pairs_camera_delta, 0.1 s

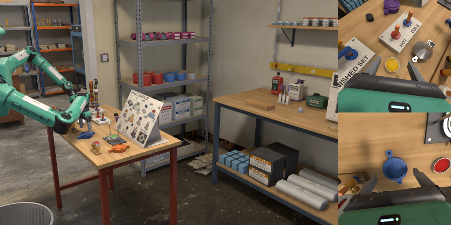R -552 103 2080, -1 96 29, 66 22 -72, 106. L -671 -32 2464, 59 81 -2, -41 28 -87, 77. Base. Camera 788, 0 -95 -30

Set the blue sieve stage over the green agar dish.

R: position x=+0 y=+2 z=+1 rotation rx=+0.1 ry=+0.0 rz=+0.0 | L: position x=+0 y=+0 z=+0 | base forward=+0 left=+0 turn_left=+0.0
